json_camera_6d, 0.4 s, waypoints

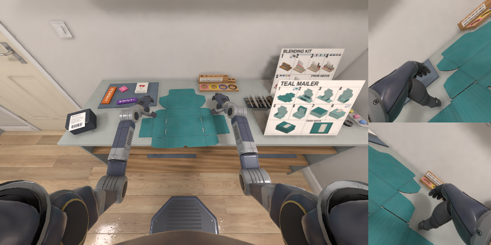R 206 -113 813, -7 21 98, -14 -97 20, 80, tips 15 -1 125, 21 94 126, 4 95 125, -12 97 122, -28 96 107. L -218 -95 799, 5 21 98, -11 97 -20, 80, tips 15 1 125, 21 -94 126, 4 -95 125, -12 -97 122, -28 -95 107. Base. Head 0 52. Camera 608, 0 -61 -79
{"right": {"position": [0.206, -0.113, 0.813], "rotation": [-0.987, 0.124, -0.101, -0.142, -0.970, 0.196], "gripper": 0.080, "thumb": [0.015, -0.001, 0.125], "index": [0.021, 0.094, 0.126], "middle": [0.004, 0.095, 0.125], "ring": [-0.012, 0.097, 0.122], "little": [-0.028, 0.096, 0.107]}, "left": {"position": [-0.218, -0.095, 0.799], "rotation": [0.993, 0.093, -0.073, -0.106, 0.974, -0.200], "gripper": 0.080, "thumb": [0.015, 0.001, 0.125], "index": [0.021, -0.094, 0.126], "middle": [0.004, -0.095, 0.125], "ring": [-0.012, -0.097, 0.122], "little": [-0.028, -0.095, 0.107]}, "base": [0.000, 0.000, 0.000], "head": [-0.001, 0.908]}

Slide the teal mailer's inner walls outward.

{"right": {"position": [0.206, -0.110, 0.815], "rotation": [-0.987, 0.124, -0.101, -0.142, -0.970, 0.197], "gripper": 0.084, "thumb": [0.015, -0.003, 0.124], "index": [0.021, 0.096, 0.126], "middle": [0.004, 0.096, 0.125], "ring": [-0.012, 0.097, 0.122], "little": [-0.028, 0.097, 0.107]}, "left": {"position": [-0.218, -0.091, 0.801], "rotation": [0.993, 0.093, -0.072, -0.106, 0.973, -0.203], "gripper": 0.084, "thumb": [0.015, 0.003, 0.124], "index": [0.021, -0.097, 0.125], "middle": [0.004, -0.096, 0.125], "ring": [-0.012, -0.097, 0.122], "little": [-0.028, -0.097, 0.107]}, "base": [0.000, 0.000, 0.000], "head": [-0.002, 0.907]}
